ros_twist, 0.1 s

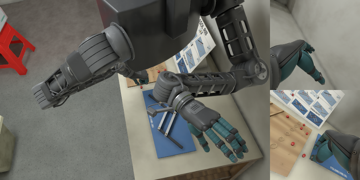R -130 -22 71, 0 0 -100, 44 90 0, 13, tips 14 27 124, 15 66 126, 7 44 74, -10 40 66. L 446 -154 505, 84 0 -55, -55 0 -84, 96, tips 15 12 123, 21 -106 124, 4 -106 125, -13 -107 122. Base. Camera 507 -376 1048, -52 25 -82, 56 82 -11

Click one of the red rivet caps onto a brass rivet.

right_twist: {linear: {x: -0.016, y: 0.000, z: -0.077}, angular: {x: 0.00, y: 0.00, z: 0.00}}
right_gripper: {position: 0.013}
right_thumb: {thumb_x: 0.000, thumb_y: 0.000, thumb_z: 0.000}
right_index: {index_x: 0.000, index_y: 0.000, index_z: 0.000}
right_middle: {middle_x: 0.000, middle_y: 0.000, middle_z: 0.000}
right_ring: {ring_x: 0.000, ring_y: 0.000, ring_z: 0.000}
left_twist: {linear: {x: 0.000, y: 0.000, z: 0.000}, angular: {x: 0.00, y: 0.00, z: 0.00}}
left_gripper: {position: 0.096}
left_thumb: {thumb_x: 0.000, thumb_y: 0.000, thumb_z: 0.000}
left_index: {index_x: 0.000, index_y: 0.000, index_z: 0.000}
left_middle: {middle_x: 0.000, middle_y: 0.000, middle_z: 0.000}
left_ring: {ring_x: 0.000, ring_y: 0.000, ring_z: 0.000}
cmd_vel: {linear: {x: 0.000, y: 0.000}, angular: {z: 0.00}}
